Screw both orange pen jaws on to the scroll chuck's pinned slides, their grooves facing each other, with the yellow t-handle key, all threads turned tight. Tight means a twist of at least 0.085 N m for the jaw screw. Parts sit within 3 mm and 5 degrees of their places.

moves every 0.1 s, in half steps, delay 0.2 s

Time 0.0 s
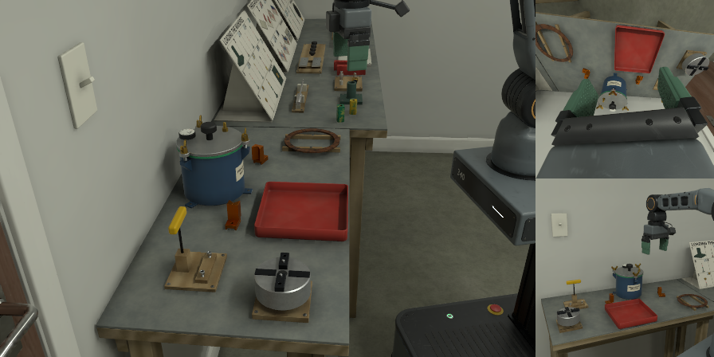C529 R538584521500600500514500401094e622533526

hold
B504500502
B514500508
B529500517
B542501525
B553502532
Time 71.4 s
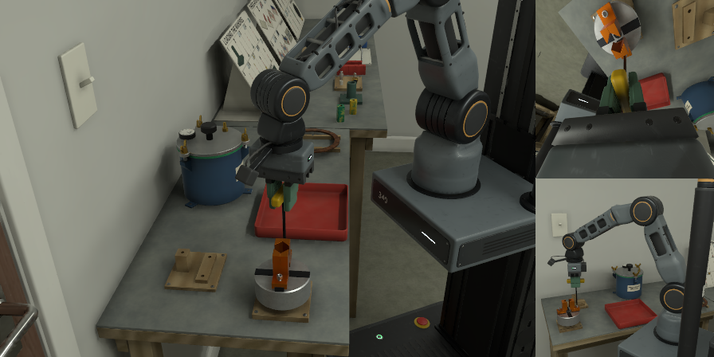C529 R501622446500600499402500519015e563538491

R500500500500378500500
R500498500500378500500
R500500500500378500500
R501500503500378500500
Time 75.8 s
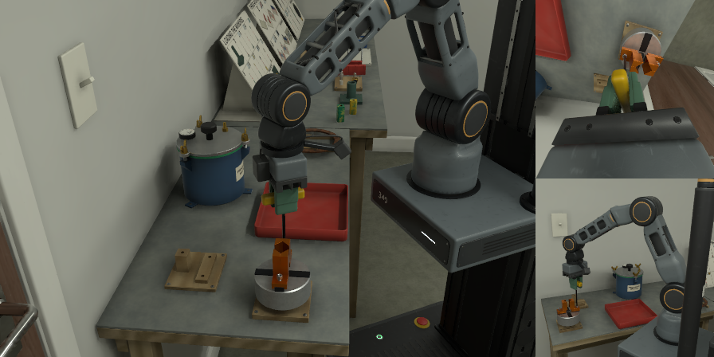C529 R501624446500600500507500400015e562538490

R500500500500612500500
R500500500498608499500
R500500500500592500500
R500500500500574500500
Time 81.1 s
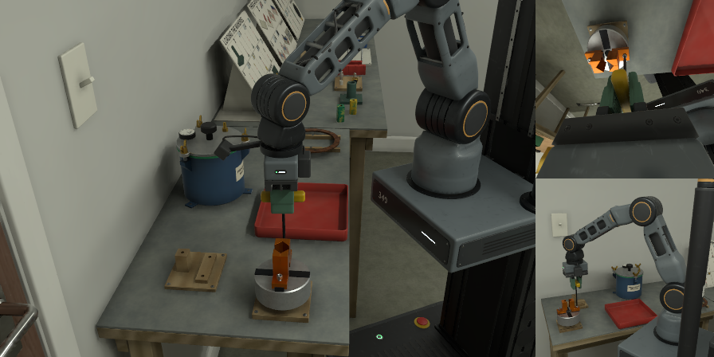C529 R501625446500600500507500600015e562538490

R500500500500548500500
R500500500498560499500
R500500500498562499500
R500500500500562500500
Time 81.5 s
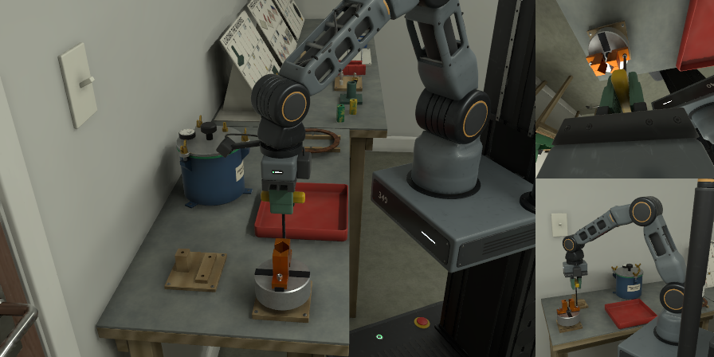C529 R501625446500600500528500596015e562538490

R500500500500562500500
R500500500500562500500
R502500501498562499500
R502498501500560500500
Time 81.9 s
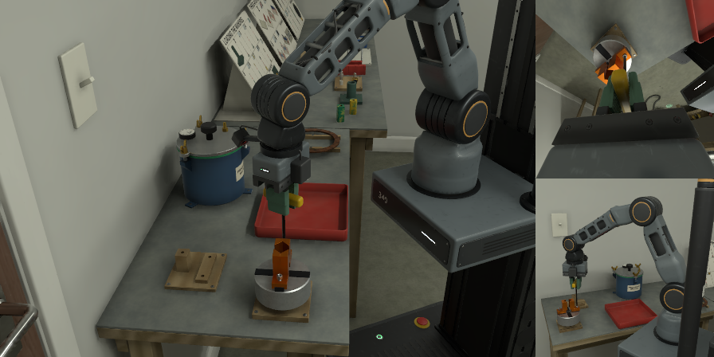C529 R501625447500600500567500574015e562538490

R500498500500560500500
R500498500501562498500
R500498500498562499500
R502498501500562500500
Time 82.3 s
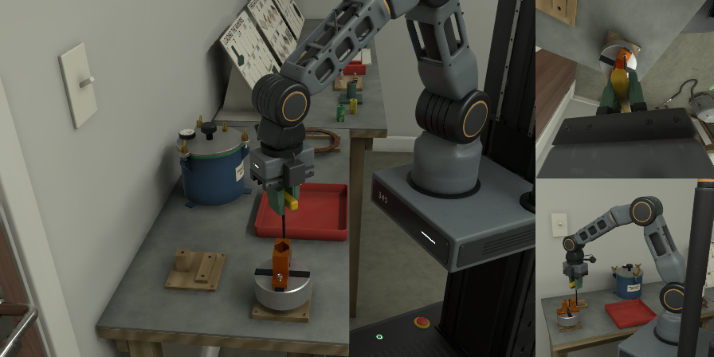C529 R501625447500600500592500539015e562538490

R503498499500562500500
R501498498500560500500
R500498500498560499500
R500498500498562499500
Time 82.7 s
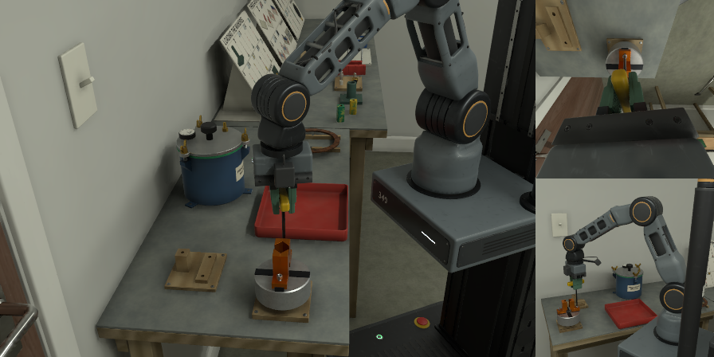C529 R501625447500600501599500489015e562538490

R500498500500562500500
R501498498500562500500
R501498498500562500500
R500498500500560500500
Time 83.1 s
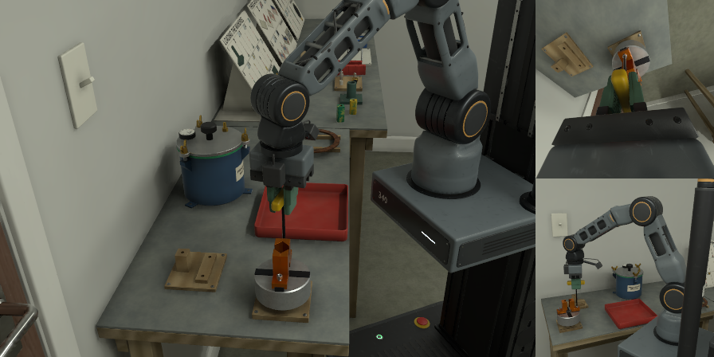C529 R501625447500600500588500452015e562538490

R502498501500560500500
R502498501497562501500
R501498498500560500500
R500500500501482498500
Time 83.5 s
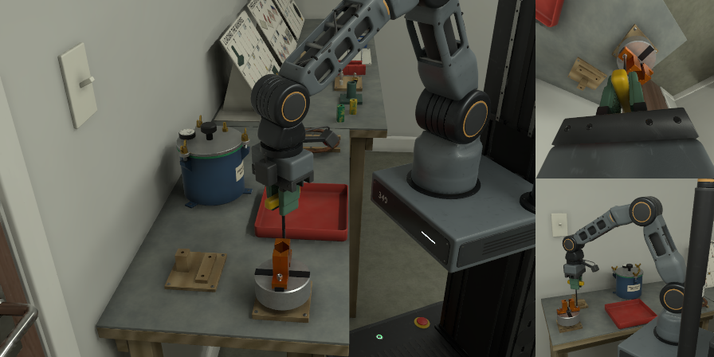C529 R501625447500600500555500416015e562538491

hold
hold
hold
hold
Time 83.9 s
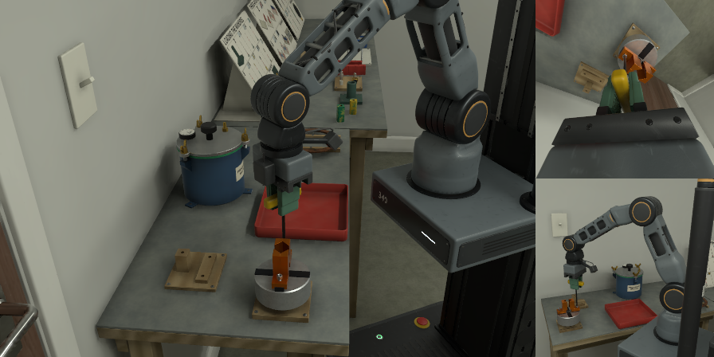C529 R501625447501600500561500421015e562538490

R500500500500518500500
R500500500500534500500
R500500500500542500500
R500498500500540500500
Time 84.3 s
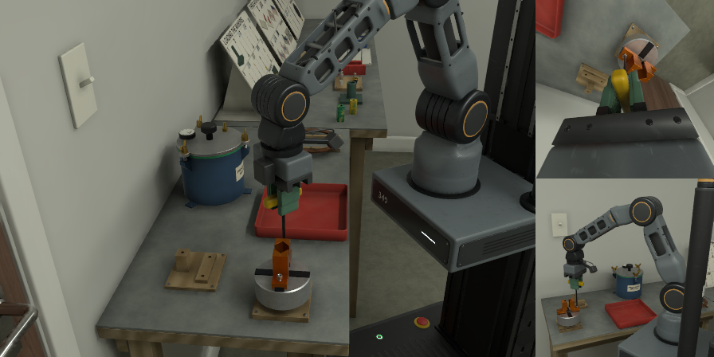C529 R501625447501600500552500414015e562538490

R500498500500526500500
R500498500500512500500
hold
hold
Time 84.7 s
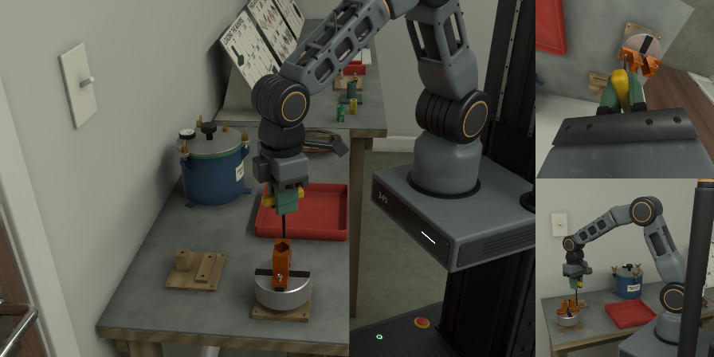C529 R501625447501600500535500406015e562538490

R500490500500488500500
R500480500500470500500
R500458500500442500500
R500446500500418500500
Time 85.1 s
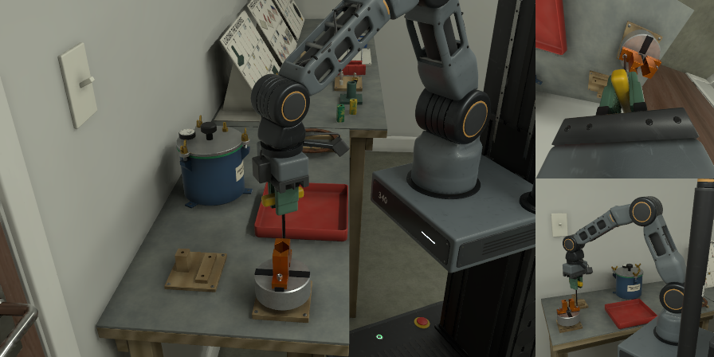C529 R501623446501600500543500410015e563538491

R498442495500402500500
R498450486500396500500
R494468466500392500500
R492486447500390500500
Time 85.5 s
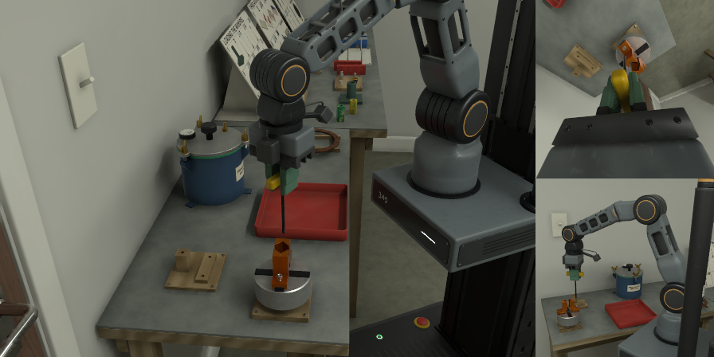C529 R501611444500600500593500464015e565536492

R490498438500390500500
R488502437500392500500
R489506444500392500500
R493514455500392500500
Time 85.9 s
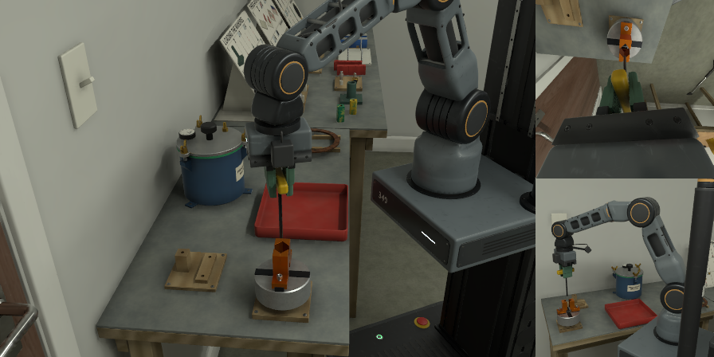C529 R499610433500600500595500532015e561540486

R497524474500394500500
R497532492498398499500
R500534500498412499500
R500530500500432500500
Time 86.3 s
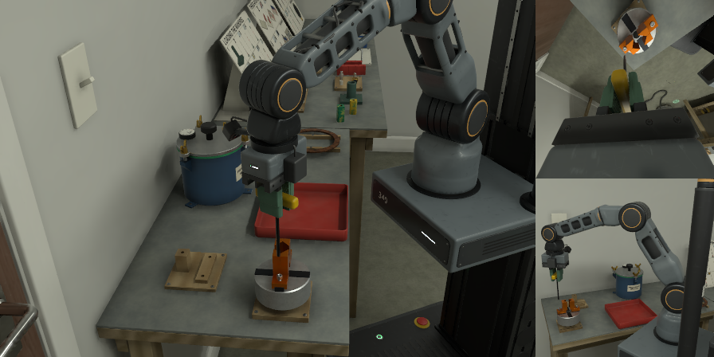C529 R498615427500600501547499589015e558543481

R500526500500460500500
R499522502500484500500
R499512502500496500500
R500504500
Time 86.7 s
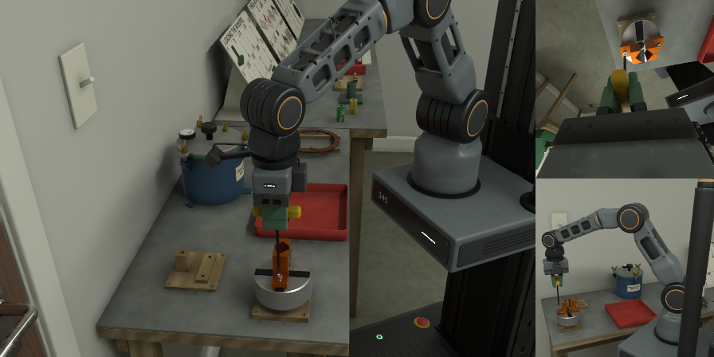C529 R498621427500600500515500599015e557544480

hold
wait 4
R502502501
R502506501
R503508499
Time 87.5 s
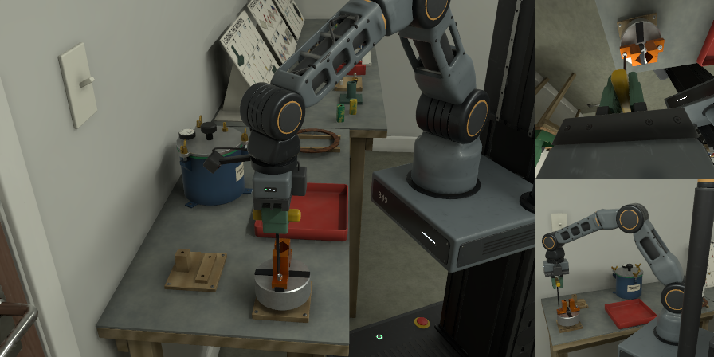C529 R498621427500600500515500599015e557544480

R502508501
R500506500
R500506500
hold
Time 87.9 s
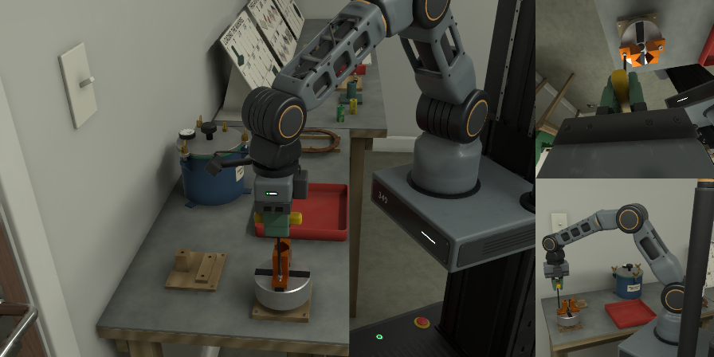C529 R498623427500600500515500599015e557544480

hold
hold
R499500502500546500500
R501500503500594500500
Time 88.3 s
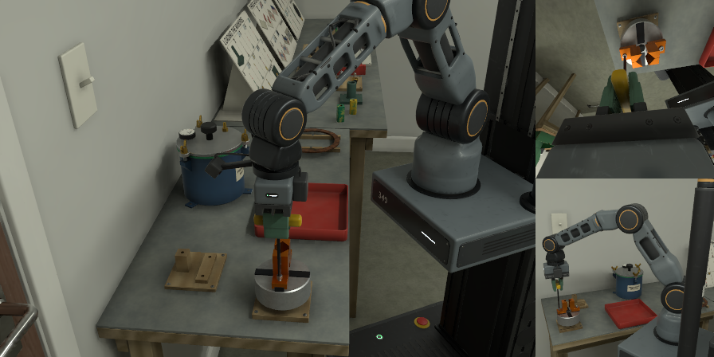C529 R498624427500600500515500599015e557545480

R501500503500618500500
R502500501500618500500
R502500501500618500500
R502500501500620500500
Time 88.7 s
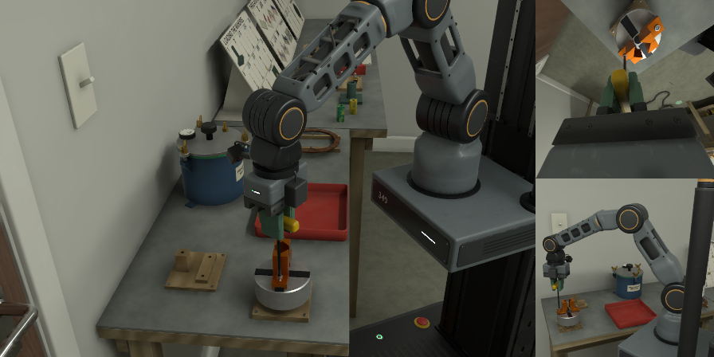C529 R498624427500600500578500563015e557544480

R502500501500620500500
R502500501500618500500
R502498501500618500500
R502498501500618500500
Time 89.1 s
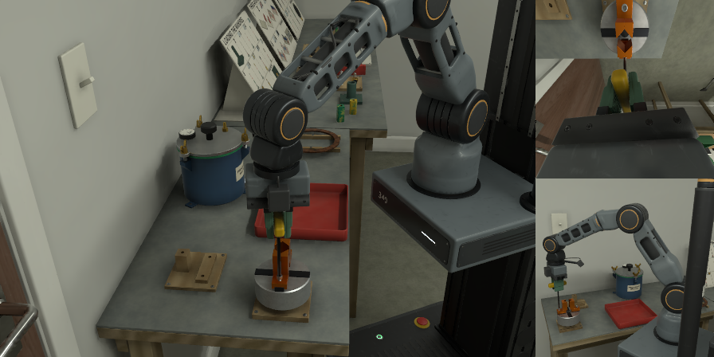C529 R498624427499600500596501472015e557544480

R500498500500620500500
R501498498500620500500
R501498498500620500500
R501498498500618500500
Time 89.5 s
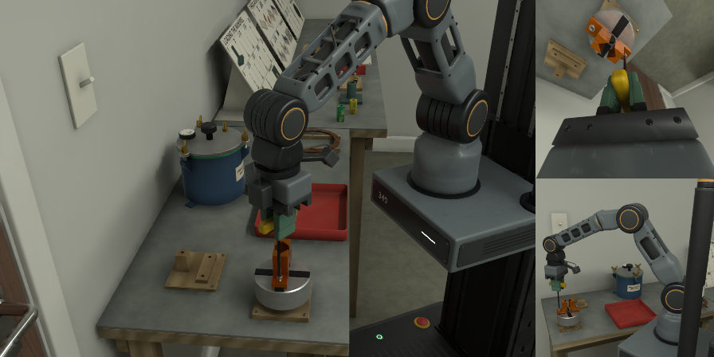C529 R499624427500600500551500414015e557544480

R500498500500618500500
R500498500500620500500
R500498500499620502500
R500498500499620502500
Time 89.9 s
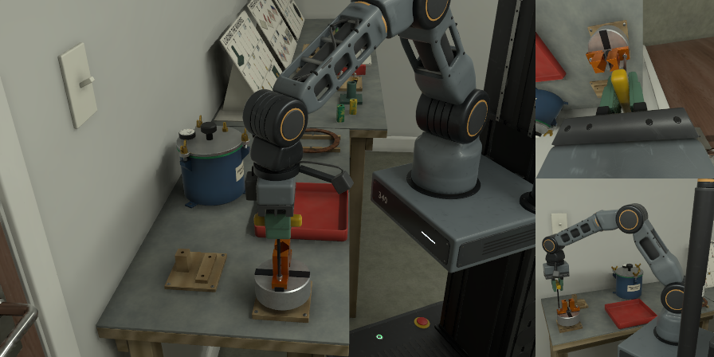C529 R499624427500600500458500409015e557544480

R500498500500618500500
R500498500500620500500
R500498500500620500500
R500498500500620500500
